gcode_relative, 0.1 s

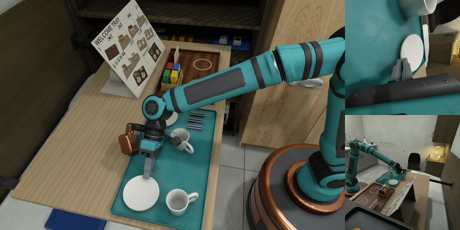R 748 318 24, 0 71 -70, 0 70 71, 6. Camera 544 644 727, 20 -64 -74, -96 -27 -4

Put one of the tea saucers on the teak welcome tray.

G91 G1 X-0.3 Y0.7 Z4.3 A0.0 B0.0 C0.0 S0.0
